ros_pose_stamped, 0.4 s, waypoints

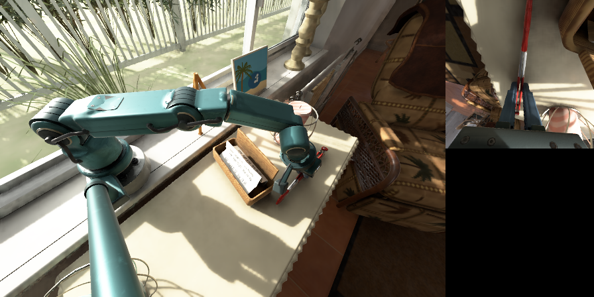R 374 -379 22, 47 -24 -85, 9 97 -23, 11. Camera 53 -349 426, 43 41 -80, 69 -72 0
pose: {position: {x: 0.3739, y: -0.3788, z: 0.0221}, orientation: {x: 0.015, y: 0.962, z: -0.123, w: 0.244}}
gripper: {position: 0.0109}

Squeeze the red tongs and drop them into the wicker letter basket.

pose: {position: {x: 0.3551, y: -0.3760, z: 0.0650}, orientation: {x: 0.042, y: 0.961, z: -0.120, w: 0.245}}
gripper: {position: 0.0055}
